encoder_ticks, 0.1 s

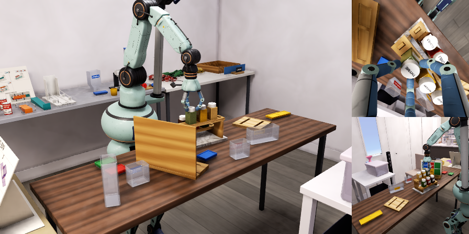R joints -14 7 121 -3 45 -86, 366 92 1009, 0 -1 -100, -21 98 -1, 46, tips 0 -31 146, 27 15 146, -26 15 146. Torso joints 282. Base. Camera 1535 -922 1470, -75 59 -31, 62 78 -2
1885,2133,3423,2011,2555,1074,46,0,-31,146,27,15,146,-26,15,146,282,0,0,2048

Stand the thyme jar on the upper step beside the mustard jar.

1885,2133,3423,2011,2555,1074,49,0,-32,146,28,16,147,-28,16,147,282,0,0,2048
